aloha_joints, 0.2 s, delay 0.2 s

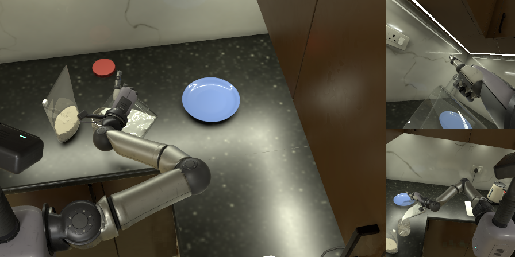R joints 108 78 57 129 -8 78 -47, 540 -297 248, 84 -10 -54, 36 -63 68, 0, tips 55 80 66, 19 36 50, 4 37 46, -11 37 44. Torso joints 821. Camera -543 -299 1490, 59 -11 -80, -17 -99 1
[1.886, 1.365, 1.003, 2.257, -0.148, 1.369, -0.814, 0.00, 0.055, 0.080, 0.066, 0.019, 0.036, 0.050, 0.004, 0.037, 0.046, -0.011, 0.037, 0.044, 0.821]

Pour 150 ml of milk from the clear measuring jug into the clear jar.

[1.901, 1.343, 1.008, 2.254, -0.115, 1.382, -0.867, 0.00, 0.054, 0.081, 0.067, 0.019, 0.037, 0.048, 0.005, 0.040, 0.045, -0.011, 0.038, 0.042, 0.821]
